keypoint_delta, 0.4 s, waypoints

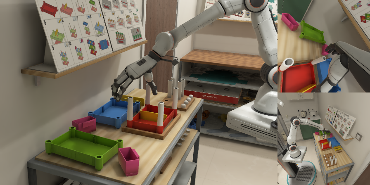R 5 489 1421, -9 98 16, -89 0 -46, 136, tips 21 -34 164, 30 162 168, 6 163 169, -18 164 164, -40 160 136. Base. Camera 667, 1 31 95, 100 -3 0

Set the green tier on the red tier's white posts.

R467527402466496536495494491t500504502i500500500m500500499r500500500l500500500 B500500500
